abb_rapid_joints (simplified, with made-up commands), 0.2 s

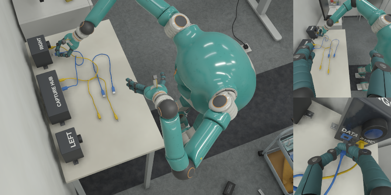R joints 123 92 -123 97 -130 26 -47, 650 -465 46, 72 -10 -69, 23 -90 37, 0, tips 0 -10 145, 12 -3 143, -12 14 147. L joints 91 54 -3 119 -64 83 -94, 368 45 383, -2 -88 -47, -100 6 -7, 126, tips 0 75 145, 12 -74 147, -12 -74 147. Torso joints 393. Base. Camera 696 732 1621, -21 -43 -88, -92 39 3
T_ROB_R: MoveAbsJ [123.2,91.8,-123.4,97.2,-129.8,26.0,-47.5], v10, fine, tool0;
T_ROB_R: g_MoveTo 0.0;
T_ROB_R: Set_thumb [0.0,-9.6,145.2];
T_ROB_R: Set_index [11.5,-2.6,142.8];
T_ROB_R: Set_middle [-11.5,14.1,146.7];
T_ROB_L: MoveAbsJ [91.3,54.1,-2.8,119.1,-64.0,83.3,-93.6], v10, fine, tool0;
T_ROB_L: g_MoveTo 126.1;
T_ROB_L: Set_thumb [0.0,75.1,145.4];
T_ROB_L: Set_index [11.5,-74.1,146.5];
T_ROB_L: Set_middle [-11.5,-74.1,146.5];
Set_torso [392.6];
Set_base [0.0,0.0,0.0];

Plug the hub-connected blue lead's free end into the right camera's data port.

T_ROB_R: MoveAbsJ [123.3,91.7,-124.0,95.8,-127.0,22.9,-49.9], v30, fine, tool0;
T_ROB_R: Set_thumb [0.0,3.0,139.7];
T_ROB_R: Set_index [11.5,-5.7,141.2];
T_ROB_R: Set_middle [-11.5,-6.4,137.8];
Set_base [0.1,0.0,0.0];
